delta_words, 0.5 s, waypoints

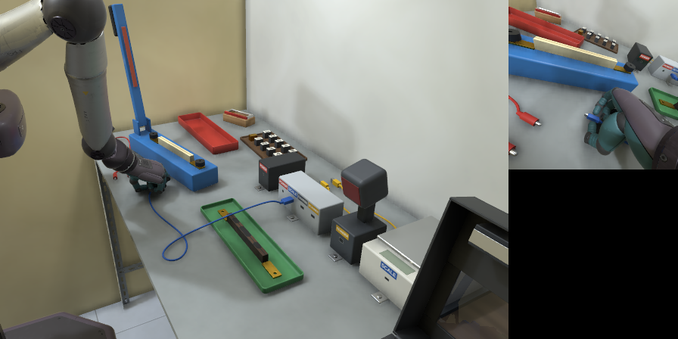R -288 588 1023, -11 95 29, 93 0 38, 6, tips 17 32 106, 18 62 107, 6 43 73, -10 40 65, -21 39 59. Base. Camera 583, 0 46 89, 100 0 0

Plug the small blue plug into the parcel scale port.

R right 2 up 22 near 9 open 2t500498501i500500500m500500501r500500500l500500500 B500500500
